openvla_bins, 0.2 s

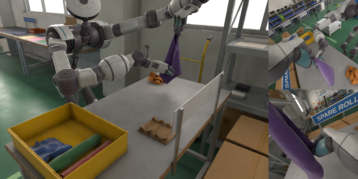R 246 -118 1289, 70 26 67, 57 35 -74, 0, tips 21 49 154, 30 67 156, 5 63 156. L 269 -352 1193, -11 83 55, 80 -25 54, 0, tips 19 -50 153, 29 -64 155, 6 -57 152. Base. Camera 1465, 1 -91 -42

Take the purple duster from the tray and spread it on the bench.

128 128 128 128 128 128 0 129 140 121 128 120 124 128 124 126 128 128 128 128 128 128 0 128 128 128 128 128 128 128 128 128 128 128 128
